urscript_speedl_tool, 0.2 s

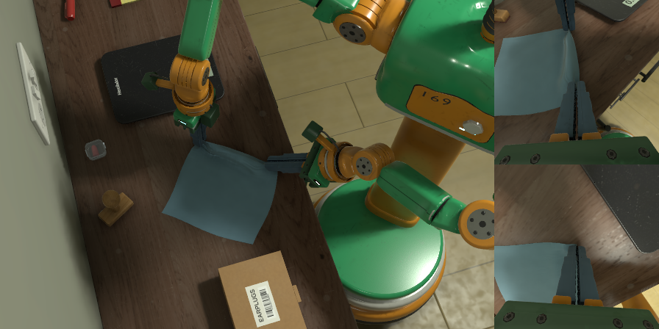R -79 1169 592, 1 100 -1, 48 1 88, 2. L 60 1168 538, -68 67 29, 40 1 92, 2. Camera 1192, 1 91 42, 100 -1 0

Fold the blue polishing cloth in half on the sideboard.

speedl(in_tool([-0.014, -0.067, -0.075, 0.00, 0.00, 0.00]), a=5) # right
rq_move(255) # right
speedl(in_tool([0.054, -0.067, -0.057, 0.00, 0.00, 0.00]), a=5) # left
rq_move(255) # left
